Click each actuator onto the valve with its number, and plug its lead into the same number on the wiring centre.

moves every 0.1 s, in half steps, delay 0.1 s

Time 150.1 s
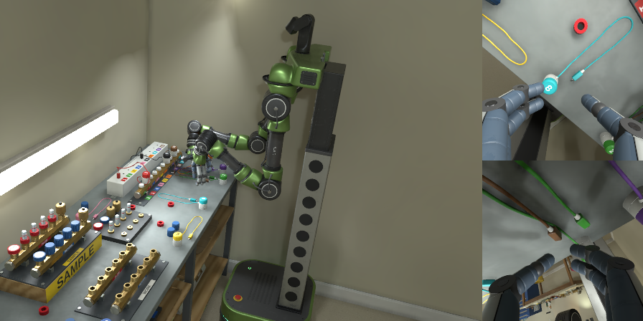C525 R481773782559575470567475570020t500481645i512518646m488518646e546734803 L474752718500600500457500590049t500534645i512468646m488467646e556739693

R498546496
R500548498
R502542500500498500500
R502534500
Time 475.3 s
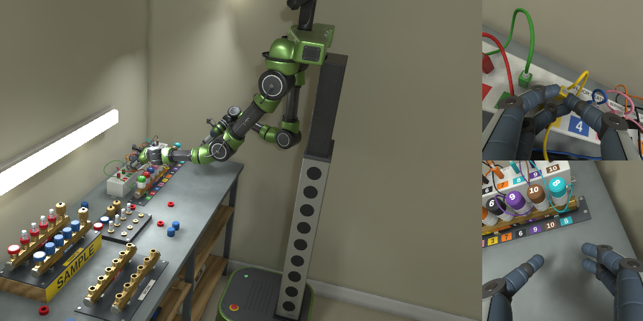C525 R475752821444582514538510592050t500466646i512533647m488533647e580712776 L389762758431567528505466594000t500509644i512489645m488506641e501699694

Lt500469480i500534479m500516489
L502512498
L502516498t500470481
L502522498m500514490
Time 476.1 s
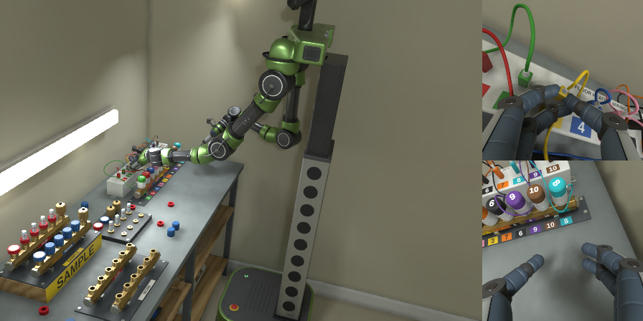C525 R475752821444582514538510592050t500466646i512533647m488533647e580712776 L389763758431566528505466594000t500508643i512489645m488507640e499698695

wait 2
L502508498500500498500t500471480i500528486m500511492
L502500500500500500500t500486492i500515494m500497500
Lt500505501i500499500m500480505
L502500498t500512503i500493501m500475506
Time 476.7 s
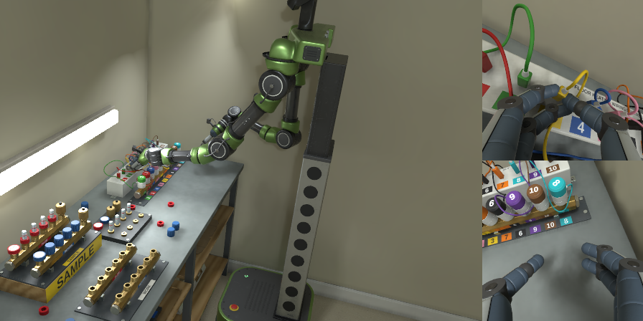C525 R475752821444582514538510592050t500466646i512533647m488533647e580712776 L389763758430566528505466594000t500508643i512488645m488506640e500699695

Lt500513503i500493501
L502496496t500511502i500493501m500483504
L502496494t500504501i500497501m500485504
L502498494i500499500m500486504
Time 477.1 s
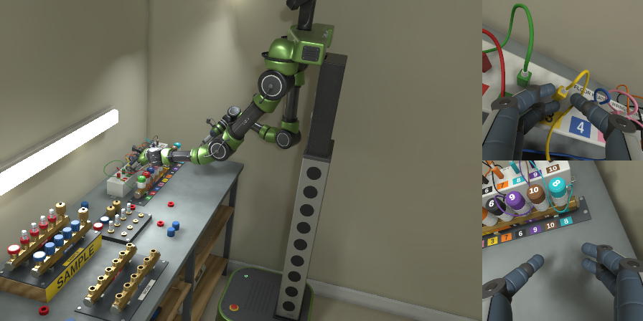C525 R475752821444582514538510592050t500466646i512533647m488533647e580712776 L389763758431566528505466594018t500520645i512481646m488489644e500699694

L502498494t500499500i500501500m500487504
L502498494m500488504
Lm500488503
hold
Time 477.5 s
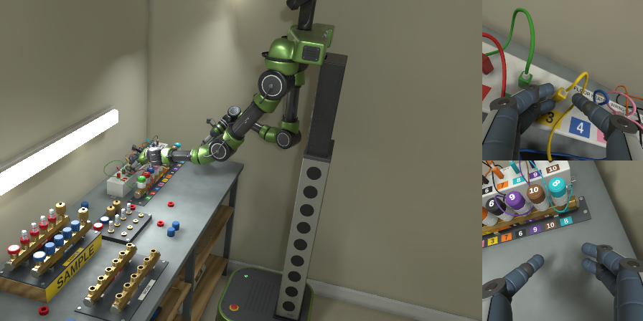C525 R475752821444582514538510592050t500466646i512533647m488533647e580712776 L389762758430566528505466594023t500521646i512480647m488483646e501699694

hold
L504504496
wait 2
L514482491
L521458489
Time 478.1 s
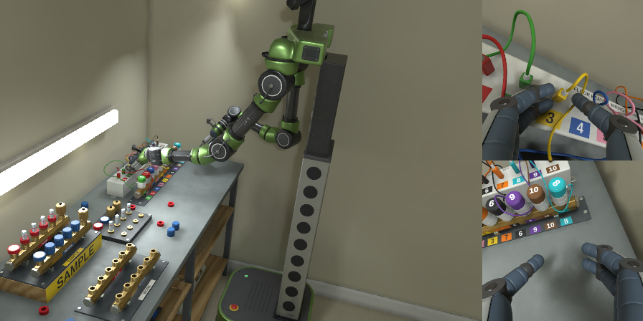C525 R475752821444582514538510592050t500466646i512533647m488533647e580712776 L389762757430566528505466594024t500521646i512481647m488480647e501699694

L531432484
L535414484t500504500i500495500m500498500
L545402482t500513500i500487500m500494499
L555398479t500518500i500482500m500489498
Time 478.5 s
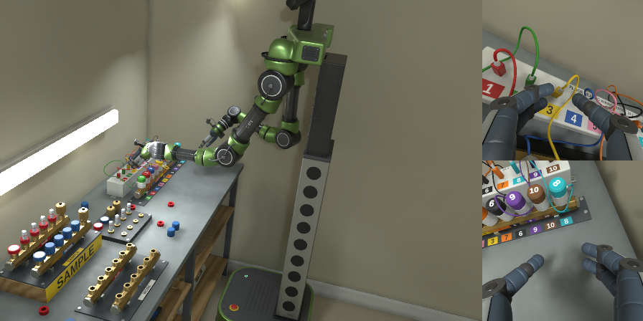C525 R475752821444582514538510592050t500466646i512533647m488533647e580712776 L393752755431566528505466594030t500523646i512479647m488472648e508704691

L577400476m500490499
L599408471
L618420466
L630430463
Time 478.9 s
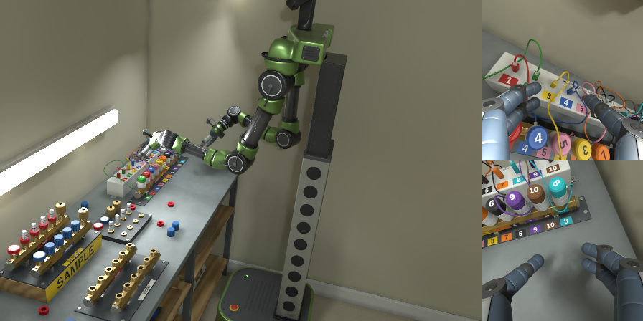C525 R475752821444582514538510592050t500466646i512533647m488533647e580712776 L404738752431566528505466594059t500539646i512463647m488462647e520709686

L634438463
L632444465
L615452470
L589460477
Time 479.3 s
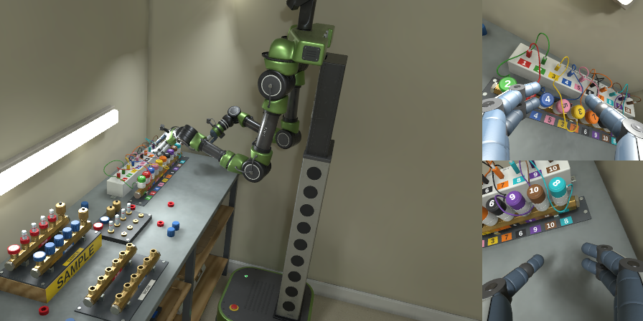C525 R475752821444582514538510592050t500466646i512533647m488533647e580712776 L422729747431566528505466594060t500539646i512462647m488462647e537712679

L555472485
L530484492
hold
hold
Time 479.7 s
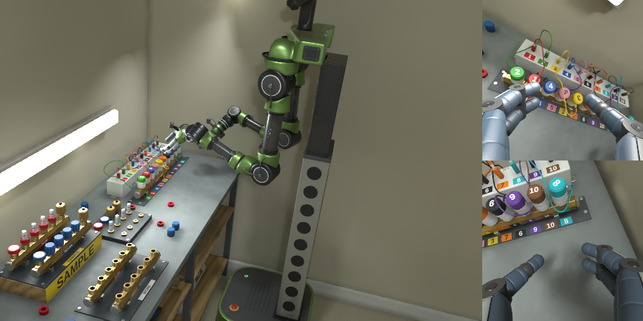C525 R475752821444582514538510592050t500466646i512533647m488533647e580712776 L434724745431566528505466594060t500539646i512462647m488462647e546713675

hold
hold
hold
hold
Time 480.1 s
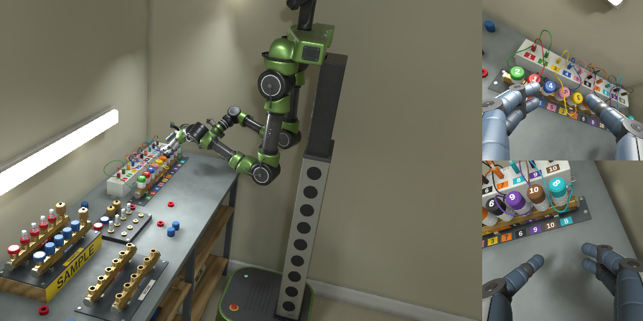C525 R475752821444582514538510592050t500466646i512533647m488533647e580712776 L434724745431566528505466594060t500539646i512462647m488462647e547713674

hold
hold
hold
hold
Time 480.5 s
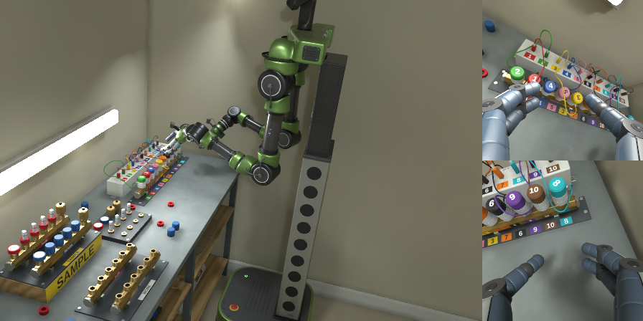C525 R475752821444582514538510592050t500466646i512533647m488533647e580712776 L434724745431566528505466594060t500539646i512462647m488462647e547713674

done
